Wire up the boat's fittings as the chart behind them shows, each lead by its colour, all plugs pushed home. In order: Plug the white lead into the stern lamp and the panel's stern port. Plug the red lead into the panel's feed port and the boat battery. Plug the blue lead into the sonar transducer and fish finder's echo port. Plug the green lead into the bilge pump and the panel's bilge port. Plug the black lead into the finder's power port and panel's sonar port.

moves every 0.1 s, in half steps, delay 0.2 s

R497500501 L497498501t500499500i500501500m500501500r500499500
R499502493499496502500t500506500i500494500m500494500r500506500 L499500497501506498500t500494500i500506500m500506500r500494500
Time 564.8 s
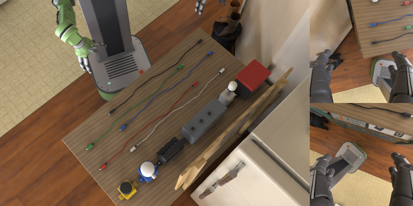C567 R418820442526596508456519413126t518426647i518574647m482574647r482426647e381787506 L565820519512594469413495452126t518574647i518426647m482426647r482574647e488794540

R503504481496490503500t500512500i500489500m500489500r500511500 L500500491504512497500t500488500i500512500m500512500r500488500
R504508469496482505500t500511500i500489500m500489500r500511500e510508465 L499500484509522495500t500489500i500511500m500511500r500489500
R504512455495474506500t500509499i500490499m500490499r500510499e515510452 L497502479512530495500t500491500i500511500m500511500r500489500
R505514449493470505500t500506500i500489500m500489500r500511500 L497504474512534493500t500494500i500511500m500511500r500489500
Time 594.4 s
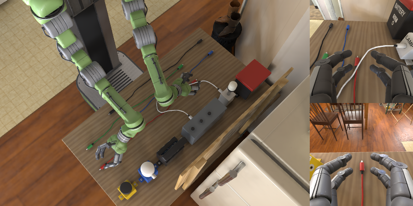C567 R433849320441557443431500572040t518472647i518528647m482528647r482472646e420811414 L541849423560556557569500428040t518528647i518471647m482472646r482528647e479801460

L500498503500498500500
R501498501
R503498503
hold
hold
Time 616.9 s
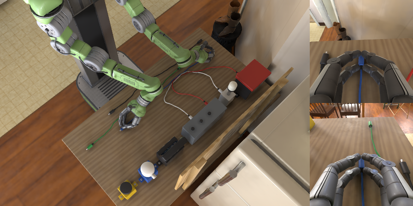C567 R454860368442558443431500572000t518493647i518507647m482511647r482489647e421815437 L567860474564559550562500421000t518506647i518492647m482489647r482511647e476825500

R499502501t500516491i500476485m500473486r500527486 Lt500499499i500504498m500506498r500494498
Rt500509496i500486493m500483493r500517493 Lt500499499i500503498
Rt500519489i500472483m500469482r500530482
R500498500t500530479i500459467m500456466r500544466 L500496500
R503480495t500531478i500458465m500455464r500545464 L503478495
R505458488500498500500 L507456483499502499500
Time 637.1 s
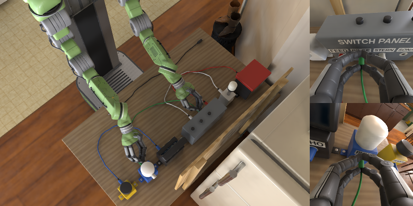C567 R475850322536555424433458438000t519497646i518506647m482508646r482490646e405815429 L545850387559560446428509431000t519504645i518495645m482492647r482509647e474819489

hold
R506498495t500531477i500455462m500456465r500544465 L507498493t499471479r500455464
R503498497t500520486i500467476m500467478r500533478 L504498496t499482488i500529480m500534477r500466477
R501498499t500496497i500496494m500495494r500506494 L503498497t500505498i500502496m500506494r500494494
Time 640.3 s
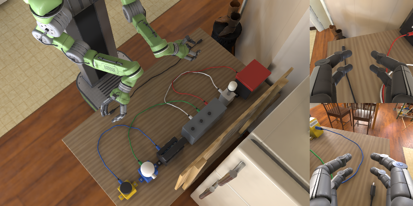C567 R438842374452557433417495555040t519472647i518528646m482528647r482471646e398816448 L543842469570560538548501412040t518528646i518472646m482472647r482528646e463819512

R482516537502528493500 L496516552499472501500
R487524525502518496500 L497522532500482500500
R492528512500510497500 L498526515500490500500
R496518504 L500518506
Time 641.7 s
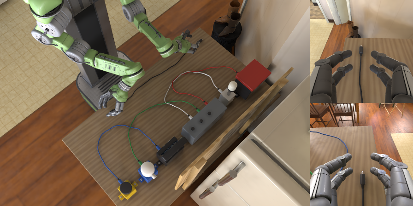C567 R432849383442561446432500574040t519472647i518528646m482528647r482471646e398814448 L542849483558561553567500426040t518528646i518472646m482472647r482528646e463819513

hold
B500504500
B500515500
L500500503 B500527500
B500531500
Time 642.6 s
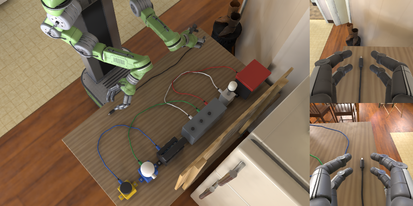C567 R442848393441560446432500574040t519472647i518528646m482528647r482471646e407814456 L552849492558562553568500426040t518528646i518472646m482472647r482528646e472819521

hold
hold
R508496509
hold
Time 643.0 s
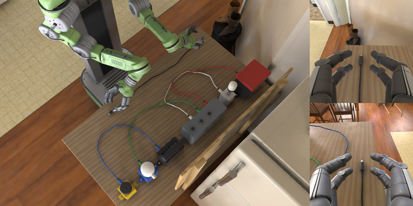C567 R439849390442561447433500574040t519472647i518528646m482528647r482471646e406815456 L550848490559561554567500426040t518528646i518472646m482472647r482528646e472819521

hold
hold
hold
R497506500t500502500i500499500m500498500r500501500 L499506501t500499500i500501500m500502500r500499500
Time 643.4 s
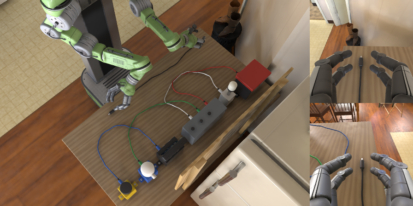C567 R441848392442561446432500574040t519472647i518528646m482528647r482471646e407814456 L551849491558561553567500426040t518528646i518472646m482472647r482528646e472819521

R497514500t500507500i500493500m500493500r500507500 L500514503t500493500i500507500m500507500r500493500
R497518500t500512500i500488500m500488500r500512500 L501518504t500488500i500511500m500512500r500488500
R496520498t500512500i500488500m500488500r500512500 L503518503t500488500i500511500m500512500r500488500
R495520497t500505500m500492500 L501520501t500493500i500508500m500508500
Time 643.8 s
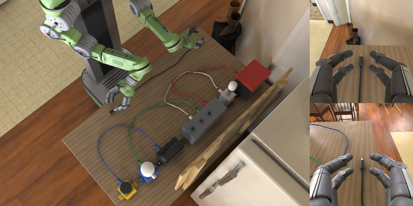C567 R440850391441561446432500574032t519476647i518524647m482524647r482475646e407815456 L551851491558561554568500426032t518524646i518475646m482476647r482524647e472820521

R494522500t500509496i500487495m500487495r500513495 L500522503t500492497i500513496m500513495r500487495
R494522500t500502500i500498500m500498500r500501500 L500520503501502499500t500499500i500501500m500502500r500498500
R496520498t500503499i500495498m500495498r500505498 L500518503t500499500i500501500m500502500r500499500
R496516498t500512495i500482492m500481492r500518492 L501516501t500489495i500516493m500516493r500485493
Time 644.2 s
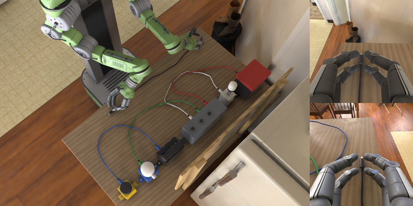C567 R440855391441561446432500574006t519488645i518510644m482510645r482489644e406818456 L551855491558561554567500426007t518512645i518489645m482490645r482510644e472822521

R496514498t500499501i500502501m500501501r500499501 L501514501t500500501i500500501m500499501r500500501
R497512500t500507498i500491497m500490496r500509497 L500510503t500498500i500504499m500504499r500496499
R497508500t500496503i500507504m500506503r500495504 L500508503t500496499i500505498m500508497r500492497
R495504497i500506503m500507503r500495503 L501506504t500503501i500496502m500496502r500504502
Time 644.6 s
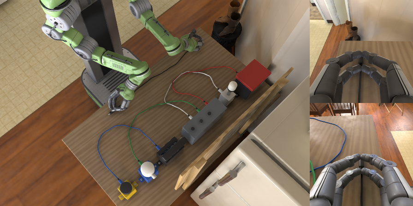C567 R439859390441561446433500574000t519491645i518506644m482507644r482492644e406820456 L552859491559560554567500426000t518509645i518492644m482493645r482508644e472823522

R490504495m500508503r500494503 L505504506t500504502m500493503r500506503
R489504494t500499500m500506502r500496502 L507502507m500492503r500508503
R492502494m500502501r500498501 L507500507m500496501r500506502
hold
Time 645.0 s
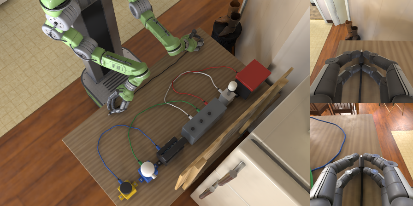C567 R438860389442561446432500574007t519488647i518511646m482512647r482489647e405821456 L553860492559560553567500426007t518511646i518489646m482489646r482511646e472824522

R499502501r500498500 L499500501
hold
Lr500502501
Rm500501500
hold
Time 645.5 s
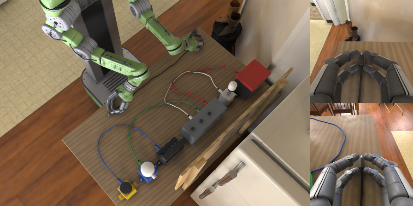C567 R438860388442561446432500574007t519489646i518512647m482512647r482487647e405821456 L553860493559560553567500426008t518512647i518488646m482488647r482513647e472824522

Rt500502500i500497500m500497500r500502500 Lt500497500i500502500m500502500r500498500
Rt500505500i500495500m500495500r500505500 Lt500495500i500504500m500505500r500495500
Ri500495500 Lt500495500i500505500
Rt500505500i500495500m500494500r500505500 Lt500495500i500505500m500505500r500494500
Rt500503498i500495497m500493497r500506497 Li500505500m500500499r500499499
Rt500504498i500492496m500490496r500509496 L499502501500500500500t500495497i500508496m500510495r500489495
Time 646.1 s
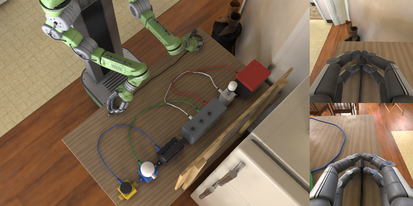C567 R438860389442561446432500574000t519493647i518507647m482511648r482490647e405821456 L553860493559560553567500426000t518506647i518492647m482490648r482511648e472824522

Rt500501499i500496498m500494497r500505498 Lt500497498i500504498m500507497r500493497
Rr500504498 Lt500496498i500505497m500508498r500491497
Li500505498
R500500500t500502499 L500498500
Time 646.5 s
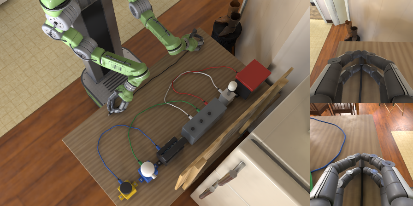C567 R438860389442561446432500574000t519493646i518506646m482511647r482491647e405821456 L553860493559560553567500426000t518506646i518493646m482491647r482510647e472824522

R511486488 L512484489t500493497i500509496m500512495r500487495
R523470474500498500500 L523466474500502500500t500492496i500511495m500513494r500486494
R538452458500494500500 L529452452499506499500t500492497i500512495m500514494r500485494
R548444449500488500500 L529448434497512500500t500491496i500513494m500516493r500484493
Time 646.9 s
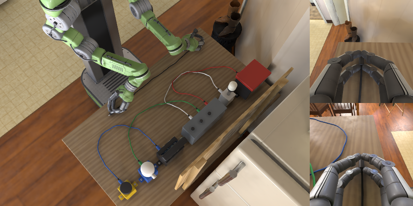C567 R439858387442561446432500574000t519493646i518506646m482511647r482491646e406821456 L555858491559561553567500426000t518505646i518493646m482491647r482510647e472824521

R550450447500478500500 L516454419496524501500t500490495i500514493m500517492r500483492
R545464454499468501500 L500468414493532501500t500489495i500516493m500518492r500482492
R539476462499464501500 L486480416492536500500t500489495i500517492m500519491r500481491
R536482471499462501500 L480486418492536500500t500488494i500518491m500521490r500479490
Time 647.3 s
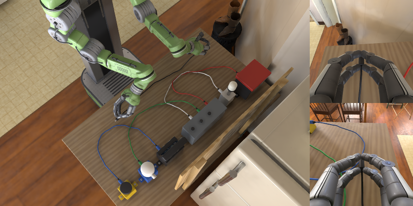C567 R450848376448561440424499565000t519493646i518506646m482510647r482491646e414818451 L560848476565562544557499418000t518504646i518494646m482491647r482509647e477820513

R534486475499462501500 L476490419493536498500t500487493i500519490m500522489r500478489
R532490476501464501500 L473494419493538498500t500486493i500520489m500523488r500477488
R532494479501464501500 L472496421493538501500t500485492i500522488m500524487r500476487
R532494482499464501500 L469496420493536501500i500523487m500525486r500475486
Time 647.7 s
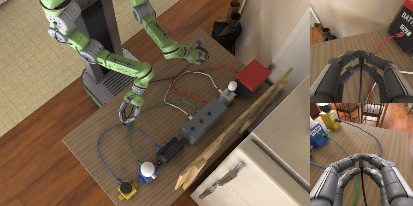C567 R458844369464560428410498543000t519493646i518506646m482510647r482491646e414820451 L557846457574563523534494406000t518504646i518494646m482492647r482509647e476821511

R532494485499462501500 L466496423492536500500t500484491i500524486m500526485r500473485
R533494486499464501500 L462496424492538500500t500483490i500525485m500528484r500472484
R532494490499464501500 L460496426493538501500t500482490i500526485r500471484
R532496490500464500500 L459496424493536501500t500482489i500527483m500530482r500470482
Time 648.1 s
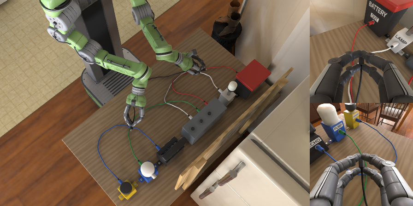C567 R466843365483560421402496518000t519493646i518506646m482510647r482491646e411821452 L550845439577564500508490401000t518504646i518494646m482492647r482509647e474822510

R533496492501464501500 L456496424490536501500t500481489i500528483m500531481r500469481
R533498495500464503500 L456498424490538501500t500480488i500529482m500532480r500468480
R531496496499464501500 L454498425493538501500i500530481m500533479r500467479
R531498496500464500500 L453496427493536501500t500479487i500531480m500534478r500466478
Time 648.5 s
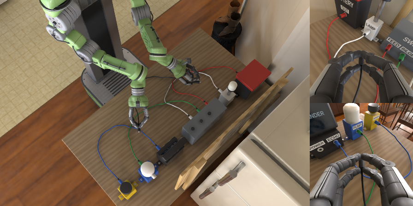C567 R474843362503560420400495492000t519493646i518506646m482510647r482491646e409823453 L541844422574563476482484403000t518504646i518494646m482492647r482509647e473823509

R533500497501464501500 L450496427493536501500t500478486i500532479m500535477r500465477
R533500497500464503500 L450498427493538501500t500477486i500533478m500536476r500464476
R534500499499464501500 L447500426492538500500t500477485i500534477m500537475r500463475
R534502499500464500500 L447500426492538500500t500476485i500535476m500538474r500462474
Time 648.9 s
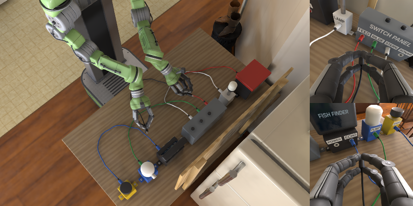C567 R483843361525560424407493463000t519493646i518506646m482510647r482491646e406823453 L530844403563562453454480413000t518504646i518494646m482492647r482509647e473824505

R537504499501464501500 L450504427493538501500t500475484i500536475m500539473r500461473
R537508496501464501500 L454506425493536501500t500475483i500537473m500540471r500460471
R537518488500472500500 L471516432493528501500t500474482i500538472m500541470
R538526479500480500500 L490526441496520501500t500473482i500538471m500541469r500458469
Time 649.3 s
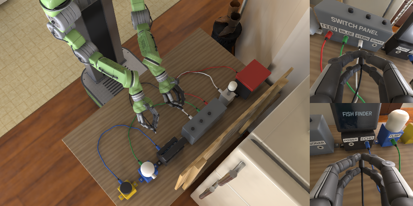C567 R491844361543561434420492440000t519493646i518506646m482510647r482491646e407823451 L519844386548559435433476429000t518503646i518494646m482492647r482509647e473824501

R531528478500488500500 L506528459497512500500t500473481i500539470m500542468r500458468
R519524483 L514524477t500472481i500540469m500543467r500457467
R510514493 L512514492499502501500t500472480i500541468m500544466r500456466
Lt500471479i500542467m500545464r500455465
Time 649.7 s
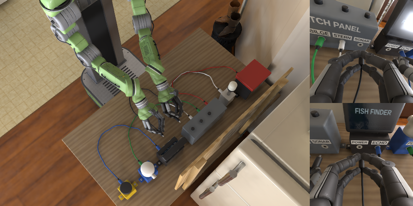C567 R498850356549561438426492433000t519493646i518506646m482510647r482491646e411824447 L519850376542557430427475436000t518503645i518494646m482492647r482509647e475823495

Lt501470478i500542465m500545463r500454463
L500500503i500543464m500546462r500454462
R499498501 Lt500470478
hold
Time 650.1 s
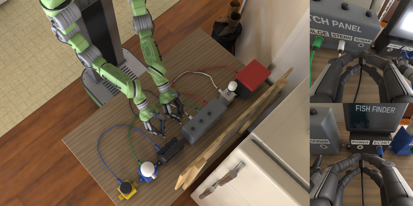C567 R499850356550561438426492433000t519493646i518506646m482510647r482491646e411824447 L520850376541557429427474437000t519503645i518494646m482492647r482509647e475823495

hold
hold
L500498503
hold
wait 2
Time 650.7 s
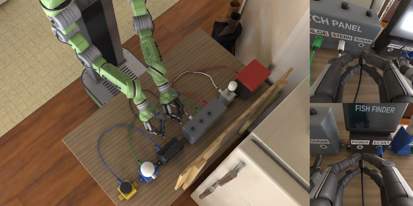C567 R498850356550561438426492433000t519493646i518506646m482510647r482491646e411824447 L520851376541558429427474437000t518503645i518494646m482492647r482509647e475823495

R507498493 L505498493500496500500
R515496487 L508498488501494501500
R518496484 L511498485
R518498487 L511498485500496500500
R513498491 L509498489
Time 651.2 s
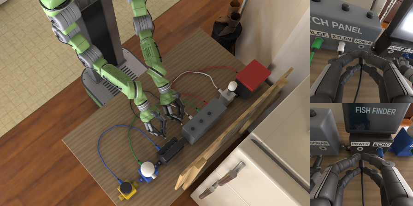C567 R500850355550561438426492433000t519493646i518506646m482510647r482491646e412824445 L521851374542558430428474435000t518503645i518494646m482492647r482509647e476823492

R509498492 L509498492
R507496493 L510496493
R507498493 L507498493
R507498493 L507498493
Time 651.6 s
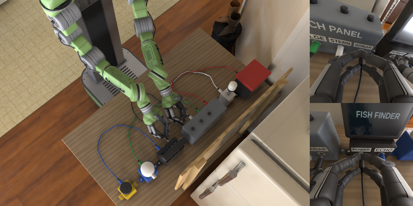C567 R503850352549561438426492433000t519493646i518506646m482510647r482491646e416823442 L524851371543558431430474434000t518503645i518494646m482492647r482509647e477821488

R509496492 L508496490
R509496489 L509496489
R511496488 L512496486
R514498485 L514494485
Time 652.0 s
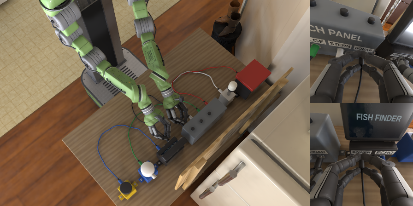C567 R505850350549561438426492433000t519493646i518506646m482510646r482491646e418822440 L525851370543559431430474434000t518503645i518494646m482492647r482509647e478820487

R515496484 L515494484
L514498485
hold
Rt500504498i500493497m500491497r500508498
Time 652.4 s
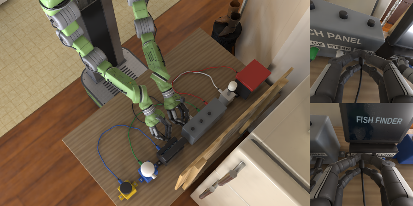C567 R506850350549562438426492433000t519493646i518506646m482510646r482491645e419821439 L526850369543559432430474434000t518503645i518494646m482491647r482509647e479819485

hold
hold
Ri500494497
hold
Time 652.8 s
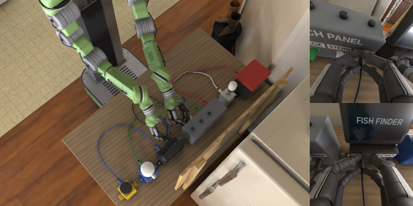C567 R506850349549562439426492433000t518494646i518506646m482510646r482491646e419821439 L526850369543559432430474434000t518503645i518494646m482491647r482509647e479819485

hold
R511498488 L511498488
R514500485 L512498484
R514500482 L514498482
R514500482 L515498481
R515500481
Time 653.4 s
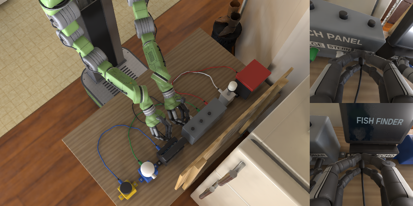C567 R506850349549562439426492433000t518494645i518506646m482510646r482491646e419821439 L526850369543559432430474434000t518503645i518494646m482491647r482509647e479819485

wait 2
R508498488t500501499i500496498m500494497r500505498 L509498489t500474481i500539469m500543467r500458468
R502498493t500492501i500507501m500503500r500496500 L503498494t500493493i500518488m500522486r500479486
R500498497t500482502i500518502m500514501r500485501 L502498496t500516500i500489499m500492498r500508498
Rt500480501i500521501m500518501r500482501 L501498499t500523502i500477502m500481500r500519500
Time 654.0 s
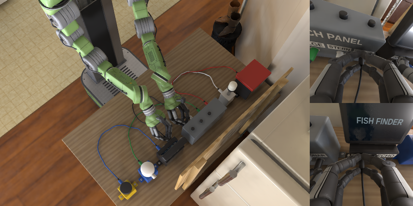C567 R506850349549562438426492433000t518494645i518506645m482510646r482491646e419821439 L526850369543560432430474434000t518503645i518494646m482491647r482509647e479819485

R500498500t501480502i500522502m500516501r500483501 L500496500i500477503m500478501r500522501
R499494501t501484501i500519501m500508500r500492500 L497496505t501514502r500516502
R492480510t501488501i500514501 L492484512t501508501i500490501m500494500r500506501
R483464520t500496500i500508500 L485468522t500503500m500501500r500500501
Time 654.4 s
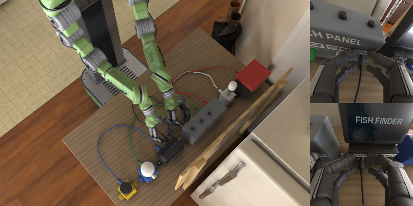C567 R506850349549561438426492433036t518474646i518526646m482527647r482473647e418822440 L526850368543558431430474434032t518525646i518477646m482474647r482526646e479820486

R468446534t500503500i500499500 L473450535t500499500i500499500m500502500r500499500
R453436540t500506500i500494500 L465440545i500501500
R439438536 L458440549
R433448528i500496500 L455446549
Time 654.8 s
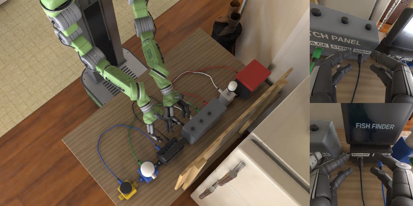C567 R502844352550561438426492433051t519467646i518535646m482528647r482472647e415821443 L523844372543558431430474434043t518529647i518471647m482472647r482528647e477820490

R437460519i500498500e465488526 L458456543e489502518
R444468515 L466464536
R456476510i500499500 L472474528
R467482508 L479482522
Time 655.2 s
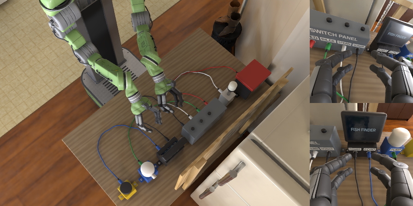C567 R489832359550561438426492433041t519472646i518529647m482528647r482472647e407820449 L514833382543558431430474434040t519528647i518472647m482472647r482528647e473821497

R483490505 L489488512
hold
hold
hold
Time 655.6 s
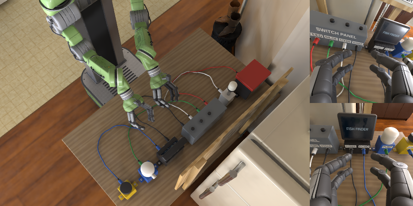C567 R482828360550561438426492433040t519472646i518528647m482528647r482472647e403819452 L509829386543558431430474434040t519528647i518472647m482472647r482528647e471821500

hold
hold
R500498506
L497496503
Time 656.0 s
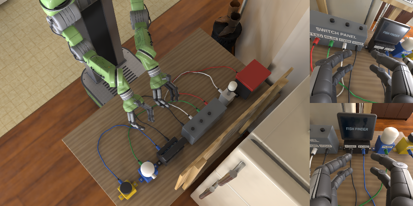C567 R482829360549561438426492433040t519472646i518528647m482528647r482472647e403819452 L510829386543558431430474434040t519528647i518472647m482472647r482528647e471821500

hold
hold
hold
hold
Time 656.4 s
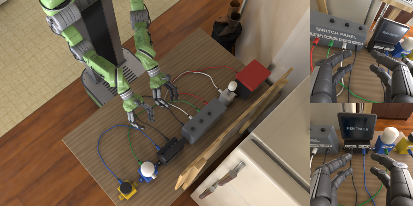C567 R482829360549561438426492433040t519472646i518528647m482528647r482472647e403819452 L509829386543558431430474434040t519528647i518472647m482472647r482528647e471821500

hold
hold
hold
hold
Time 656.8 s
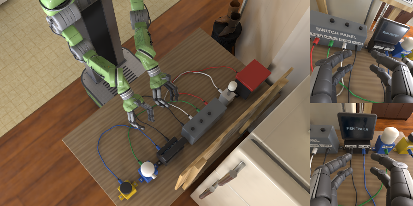C567 R482829360549561438426492433040t519472646i518528647m482528647r482472647e403819452 L509829386543558431430474434040t519528647i518472647m482472647r482528647e471821500

hold
hold
